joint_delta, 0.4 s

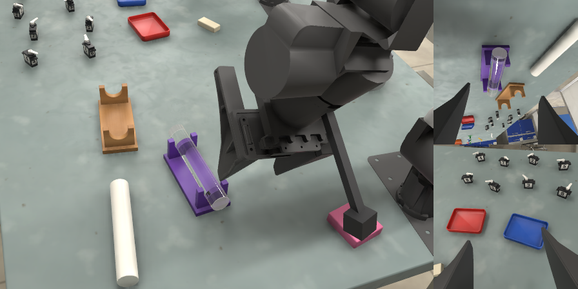R joints -59 -26 150 48 32 97, 289 -357 132, 77 36 -52, 46 -89 6, 75. L joints -11 -15 118 62 59 -91, 332 302 131, 32 -46 -83, 95 16 27, 75. Camera 507 652 536, -25 -68 -69, -96 28 7

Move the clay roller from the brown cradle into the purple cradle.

done
